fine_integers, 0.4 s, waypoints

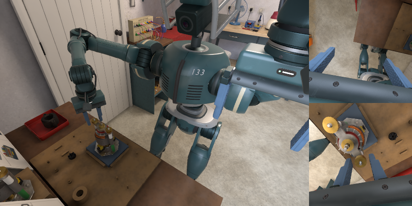R 377 -247 174, 0 0 -100, 92 -38 0, 38. L 380 258 448, 0 0 -100, 0 -100 0, 110. Base. Camera 635 229 640, -65 -45 -61, -58 82 1
37702,-24722,17388,26081,17476,4,3783,38026,25800,44779,31414,20,-3,11000,0,0,0

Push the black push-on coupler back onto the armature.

37990,-25131,20888,24983,19012,10,4683,38015,25724,44799,31416,27,-8,11000,-56,17,-1
